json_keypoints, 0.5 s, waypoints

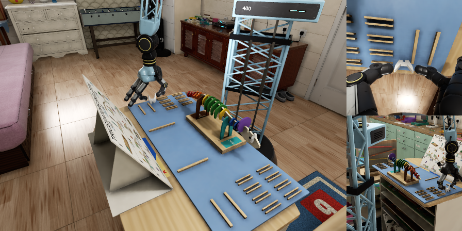R 475 -403 827, 0 0 -100, 84 -54 0, 49, tips 0 -37 159, 30 125 156, 0 35 161, -30 125 157. Base. Camera 1263 129 1348, -74 -38 -56, -46 89 -1
{"arm": {"points": [475.1, -402.8, 947.1, 446.2, -384.1, 827.0, 504.6, -421.3, 827.1], "thumb": [0.0, -37.5, 158.8], "index": [30.3, 125.2, 156.3], "middle": [0.0, 35.0, 160.9], "ring": [-30.3, 124.8, 156.7]}, "base": [0.0, 0.0, 0.000]}

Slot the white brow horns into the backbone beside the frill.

{"arm": {"points": [475.1, -402.6, 947.1, 451.6, -387.2, 827.1, 499.2, -417.5, 827.2], "thumb": [0.0, -31.2, 157.9], "index": [30.3, 125.3, 156.2], "middle": [0.0, 27.0, 160.2], "ring": [-30.3, 124.7, 156.8]}}
